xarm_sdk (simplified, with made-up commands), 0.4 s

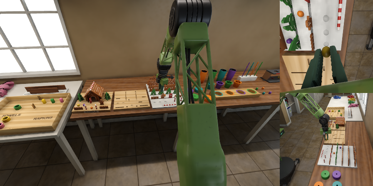R 874 -81 130, 0 -1 -100, -97 -25 0, 18. Base. Camera 27 185 757, 80 -9 -60, -11 -99 0
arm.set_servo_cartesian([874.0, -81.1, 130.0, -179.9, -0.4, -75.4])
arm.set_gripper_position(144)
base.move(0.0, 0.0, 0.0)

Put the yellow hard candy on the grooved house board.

arm.set_servo_cartesian([877.5, 20.7, 103.8, -179.9, -0.3, -79.8])
arm.set_gripper_position(80)
base.move(0.1, -0.1, 0.0)
